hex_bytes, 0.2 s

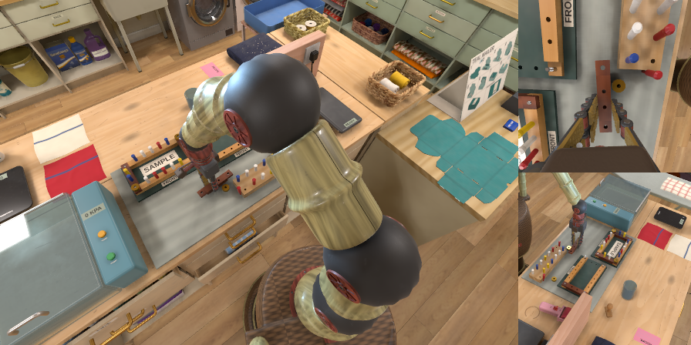R -169 789 413, 0 100 0, 66 0 -75, 25. Camera 838, 0 86 51, 100 0 0

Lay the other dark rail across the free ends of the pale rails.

7FA80763B7FE806568E1B
